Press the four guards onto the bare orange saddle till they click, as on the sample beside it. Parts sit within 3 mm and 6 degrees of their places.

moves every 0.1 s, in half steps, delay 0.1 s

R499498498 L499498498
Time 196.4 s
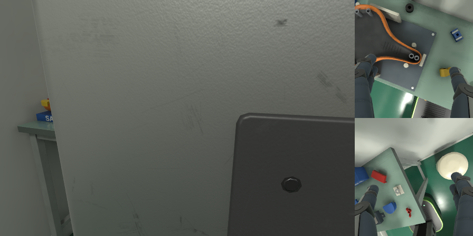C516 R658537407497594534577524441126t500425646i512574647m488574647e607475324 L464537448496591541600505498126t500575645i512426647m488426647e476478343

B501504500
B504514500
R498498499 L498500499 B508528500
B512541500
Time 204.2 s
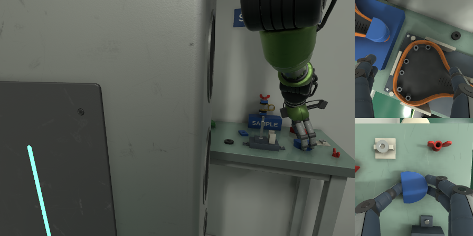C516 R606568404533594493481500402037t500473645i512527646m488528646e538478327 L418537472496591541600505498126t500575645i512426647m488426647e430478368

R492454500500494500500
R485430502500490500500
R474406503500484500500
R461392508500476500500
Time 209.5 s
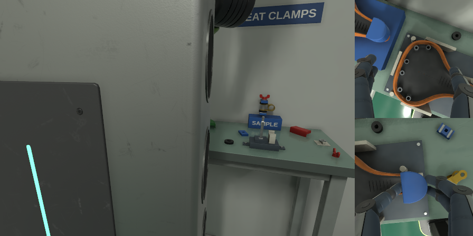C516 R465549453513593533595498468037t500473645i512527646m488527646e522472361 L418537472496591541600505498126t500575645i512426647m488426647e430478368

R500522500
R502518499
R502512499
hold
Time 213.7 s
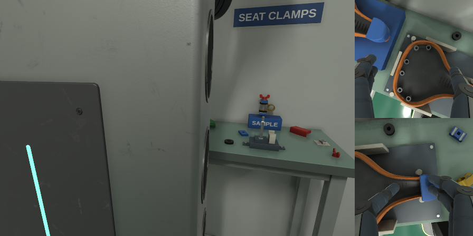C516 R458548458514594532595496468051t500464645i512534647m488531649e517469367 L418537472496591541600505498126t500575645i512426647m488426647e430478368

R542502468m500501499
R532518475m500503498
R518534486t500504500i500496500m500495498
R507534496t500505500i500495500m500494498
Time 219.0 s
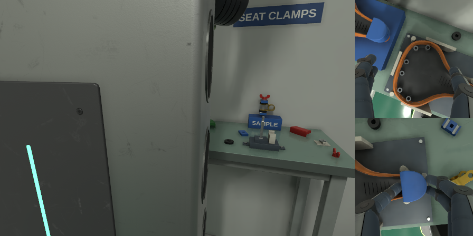C516 R464554454513593533595498468041t500470646i512528647m488527647e521471363 L418537472496591541600505498126t500575645i512426647m488426647e430478368

Rt500529488i500478493m500474491
Rt500525490i500481494m500478492
R501496496t500518494i500486496m500482495
R501492496t500517494i500487496m500483495
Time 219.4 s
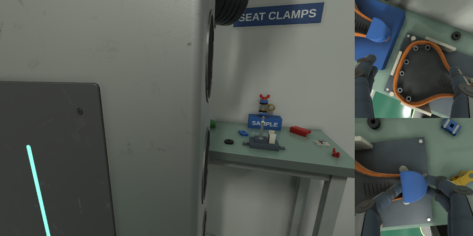C516 R464554454513593533595498468036t500473645i512527646m488526646e520471363 L418537472496591541600505498126t500575645i512426647m488426647e430478368

R501488496
hold
R501492498
Rt500522492i500484496m500480494
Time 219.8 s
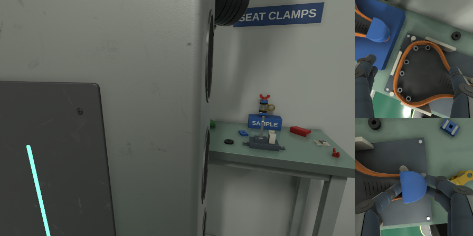C516 R465553453514593533595497468037t500472645i512526646m488526646e521471363 L418537472496591541600505498126t500575645i512426647m488426647e430478368

Rt500526490i500481494m500477492
Rt500529488i500479493m500475491
Rt500528488
R501498498
R499502498t500527489m500476492
R498506499
R499508498
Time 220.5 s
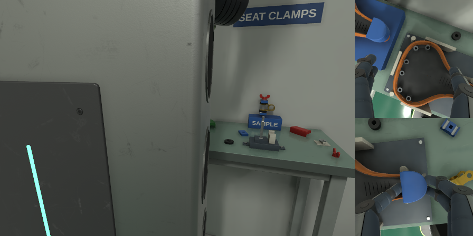C516 R464553454514593533595497468036t500473644i512526646m488525646e521471363 L418537472496591541600505498126t500575645i512426647m488426647e430478368

R501506498
hold
R503500497t500514496i500489498m500487497
Rt500499500i500499500m500499500
Rt500498500i500501500m500501500
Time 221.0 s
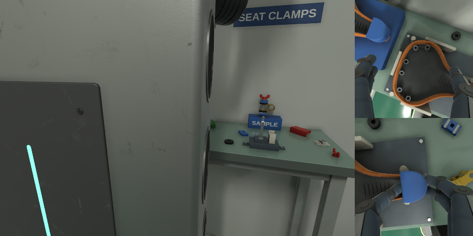C516 R464554454513593533595498468036t500473644i512527646m488526646e520471363 L418537472496591541600505498126t500575645i512426647m488426647e430478368

Rt500498500i500502500m500503500
Rt500498500i500503500m500503500
hold
Ri500501500
Ri500501500m500502500
R501494498t500499501m500502500
R502488499i500501500m500502500
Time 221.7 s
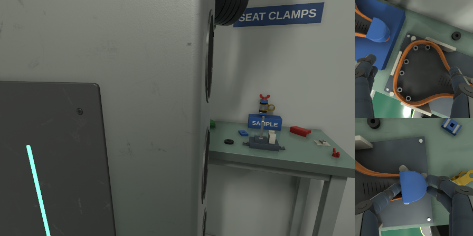C516 R464554454513593533595498468044t500469644i512530646m488530647e520471363 L418537472496591541600505498126t500575645i512426647m488426647e430478368

R507478498501496498500t500499501
R514468495499490498500t500499500
R524460494498482493500
R538458492496474491500
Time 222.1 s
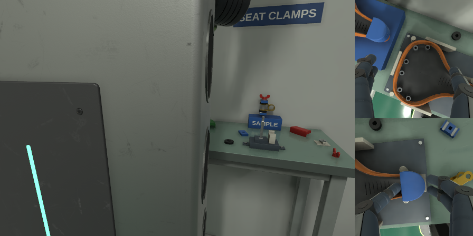C516 R465551454513593533595497470047t500467645i512531646m488532647e522472362 L418537472496591541600505498126t500575645i512426647m488426647e430478368

R550464491495464488500
R561474490495458486500i500501500
R567484489494454484500
R570492488494454484500
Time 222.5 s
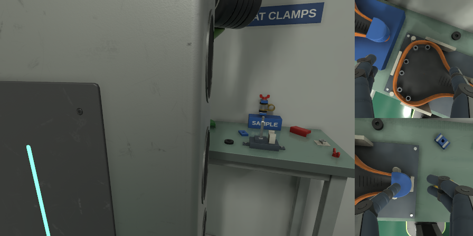C516 R472546453513593534599491488047t500467645i512531646m488532647e526473359 L418537472496591541600505498126t500575645i512426647m488426647e430478368

R572496488494452484500
R572498488494452484500
R573498489494452484500
R573500489494454484500
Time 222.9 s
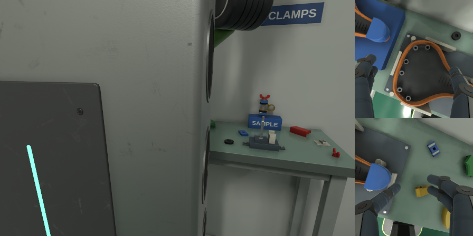C516 R484545451512593534597482515048t500467645i512532646m488532647e530475357 L418537472496591541600505498126t500575645i512426647m488426647e430478368

R574500487495454482500
R574500487495454482500
R572498488495454482500
R572498488495454482500
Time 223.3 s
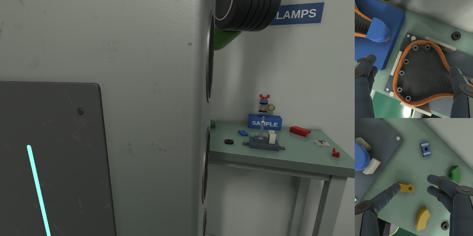C516 R497545449512593535586473544048t500467645i512532646m488532647e534475357 L418537472496591541600505498126t500575645i512426647m488426647e430478368

R573498489495452482500
R574500487495452482500
R573498489496454482500
R573498489496454482500
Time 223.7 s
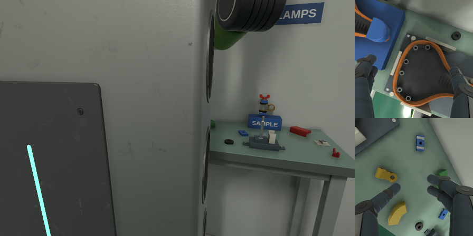C516 R508545448511593536570467563048t500467645i512532646m488532647e536475356 L418537472496591541600505498126t500575645i512426647m488426647e430478368

R572498487499454481500
R572500487499454481500
R572500487499454481500
R573500489501454480500
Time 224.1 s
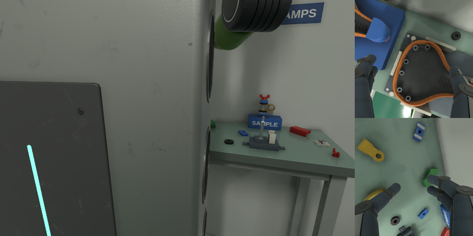C516 R519545447511592538547462579048t500467645i512532646m488532647e538476355 L418537472496591541600505498126t500575645i512426647m488426647e430478368

R573500489501454480500
R572500487499454479500
R572498487499454479500
R570498486500454477500
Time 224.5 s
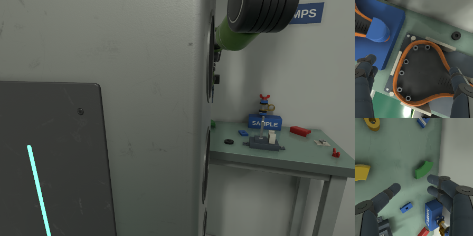C516 R531545445511591541520458588048t500467645i512532646m488532647e540476352 L418537472496591541600505498126t500575645i512426647m488426647e430478368

R572498488498456477500
R572500488496456476500
R572500488494456478500
R570500488494456478500
